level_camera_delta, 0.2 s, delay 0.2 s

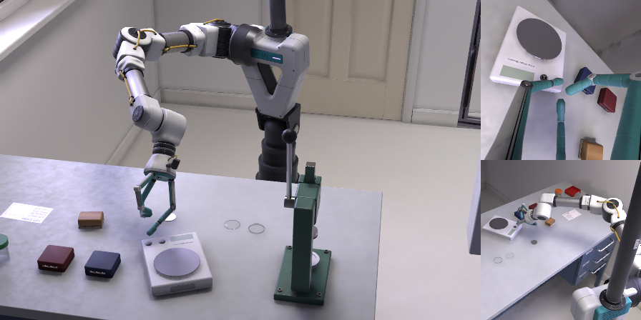R -238 1124 1590, -15 68 -72, -99 -15 6, 9, tips 0 0 200, 14 8 146, -14 8 146. Camera 1187, 0 50 87, 100 0 0

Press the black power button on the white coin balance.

R498523490499500500499t500500500i500499500m500500500
